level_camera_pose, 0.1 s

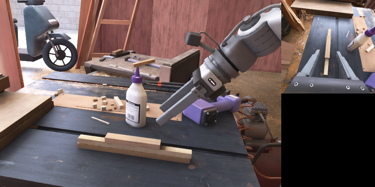R 62 236 488, -66 74 12, 18 0 98, 57. Camera 1134, 1 37 93, 100 -4 0
R515559372434574512518500598057

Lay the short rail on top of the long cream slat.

R517555372434574512518500598057
